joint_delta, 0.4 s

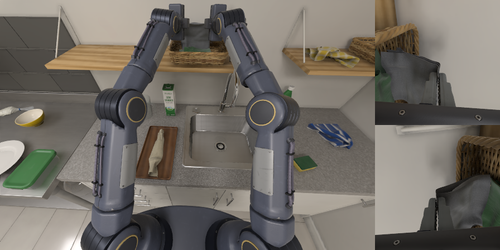R joints -21 50 7 23 -34 35 -80, 795 -55 546, 96 21 -19, -20 0 -98, 3. L joints -25 50 -9 25 -16 33 -85, 793 57 547, 96 -21 -20, 20 0 98, 3. Torso joints 593. Base. Head 3 48. Camera 53 4 695, 67 3 -74, 5 -100 0

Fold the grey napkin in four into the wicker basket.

R489469502520514603511499 L483473494515501604522497 B500500500
